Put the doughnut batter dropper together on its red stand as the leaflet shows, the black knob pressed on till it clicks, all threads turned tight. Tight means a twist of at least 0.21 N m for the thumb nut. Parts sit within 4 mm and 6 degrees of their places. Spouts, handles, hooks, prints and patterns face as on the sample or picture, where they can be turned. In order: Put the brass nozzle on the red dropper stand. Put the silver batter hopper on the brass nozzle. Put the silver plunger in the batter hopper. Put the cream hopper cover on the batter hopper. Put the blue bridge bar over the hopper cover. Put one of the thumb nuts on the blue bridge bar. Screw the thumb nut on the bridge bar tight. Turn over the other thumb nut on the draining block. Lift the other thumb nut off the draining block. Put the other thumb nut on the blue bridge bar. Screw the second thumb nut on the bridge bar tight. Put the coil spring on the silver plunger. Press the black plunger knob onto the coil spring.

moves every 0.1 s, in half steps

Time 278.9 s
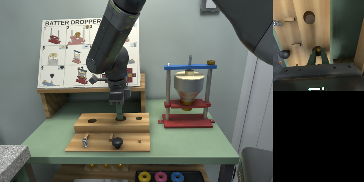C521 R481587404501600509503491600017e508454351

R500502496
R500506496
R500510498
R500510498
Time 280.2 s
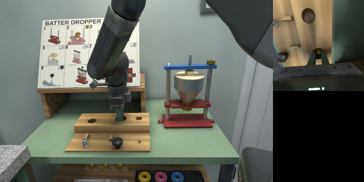C521 R481591403501600509503491600017e506457352

hold
hold
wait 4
R500482498
R500466498502500500500
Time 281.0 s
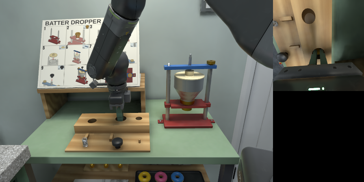C521 R481590404501600508503491600009e506456352

R500452498506500500500
R496448498512500501500
R478458496522500500500
R458474493532498498500
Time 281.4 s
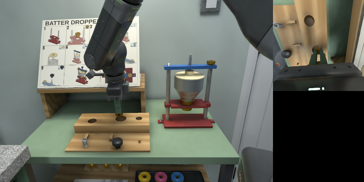C521 R479580403501598518503482598009e508449346

R447492490536498498500
R447506490534500500500
R464516494524500502500
R486520497512500503500
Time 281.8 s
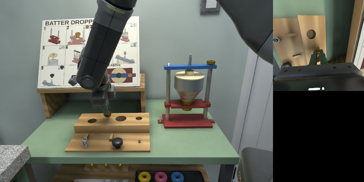C521 R468581402502592540502460591009e501452341

R500512498506500502500
hold
R502500500
hold
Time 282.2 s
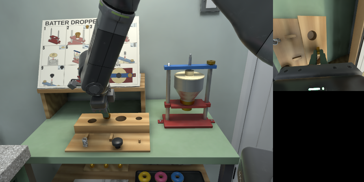C521 R468583402501590543503457590009e501453341

R502500500500500500540
R502500500500500500540
R502500500500500500540
R502500498500500500540
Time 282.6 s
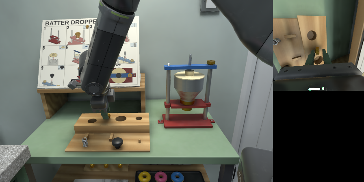C521 R468583402501591542503458591037e501453342

hold
hold
hold
hold
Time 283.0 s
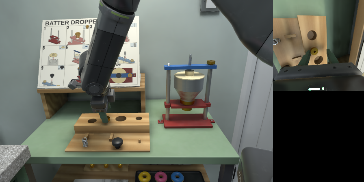C521 R468583402501591542503458591055e501453341

hold
hold
R502500498492500499492
R502502496484500499500
R500504494476500500500
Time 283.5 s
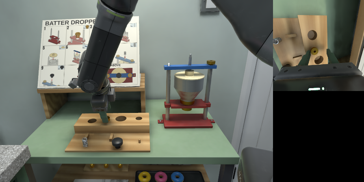C521 R468583402501592539503461592055e501453342

R499504492472500500500
R499504490468500500500
R501504490466500500500
R501502490468500502500
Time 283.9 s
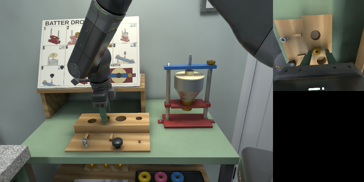C521 R468585400501599514503486599047e502455345

R499502490472500502500
R501508492482500501500
R500516496492500499500
R502512498
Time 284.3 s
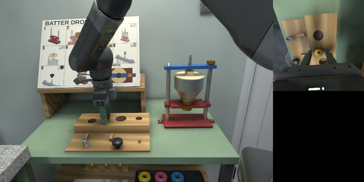C521 R468587399500600500503500600047e502458349

hold
hold
R500498498500500500469
hold
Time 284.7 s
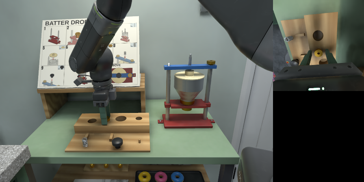C521 R468588399500600500503500600047e502458349

hold
hold
hold
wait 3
R502486498500496500500
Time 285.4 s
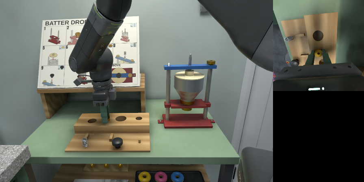C521 R468588399500600500503500600026e502458349

R504470498500490500500
R512452501500476500500
R520436501500460500500
R532422504500454500500
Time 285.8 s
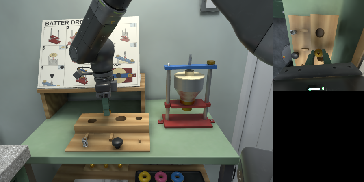C521 R470578400500600500484500599026e506452347

R544414505500458500500
R550410507500464500500
R554410508500466500500
R554412508500468500500
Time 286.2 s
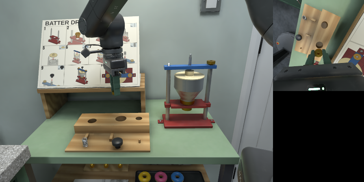C521 R480559401500600500456500590026e518439342

R556414508500470500500
R558416508500468498500
R560418508500464498500
R563422510500460500500
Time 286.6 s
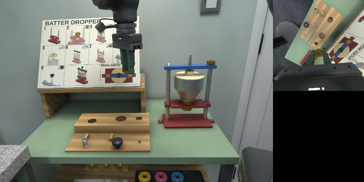C521 R493541403500600500435500576026e530430337

R567426513500458500500
R575432515500454500500
R581440518500448500500
R587456522500448500500
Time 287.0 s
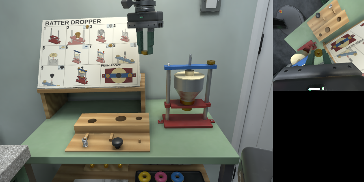C521 R509526407500600500412500548026e542423332

R589474524500450498500
R579498519500452498500
R561518514502454500500
R536528508502464500500
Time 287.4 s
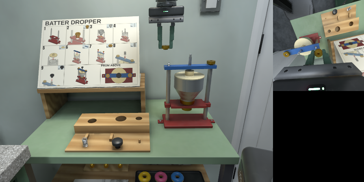C521 R526525411500600500401500514026e549422333

R514526503500478500500
R502516498500490500500
hold
hold
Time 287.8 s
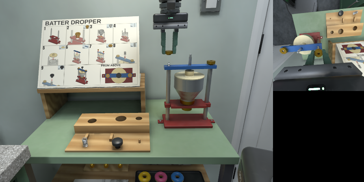C521 R528529412500600500400500503026e548423335

hold
R502510496
R502522494
R502528494
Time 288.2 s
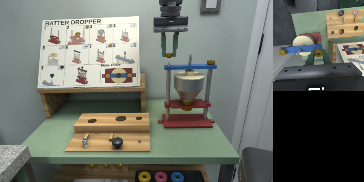C521 R528532412500600500400500503026e548423336

R500526494
R500520496
R500514498
R502510498
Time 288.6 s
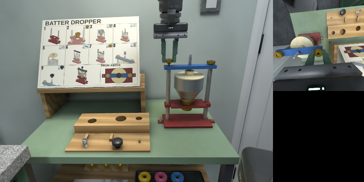C521 R528536412500600500400500503026e547425338

R502510496
hold
hold
R500500498500546498504
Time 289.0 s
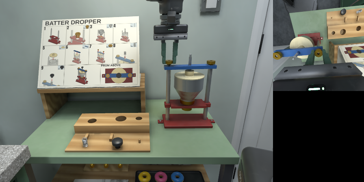C521 R528538411500600500400500508026e547425338

R500500498500592498500
R500500498500608500500
R500500498500608500500
R502500498500610498500
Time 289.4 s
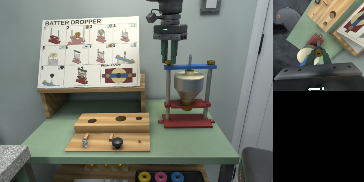C521 R528538412500600500437500578026e547425338

R502500498500610500500
R502500498500608500500
R502500496500608498500
R502500496500610500500
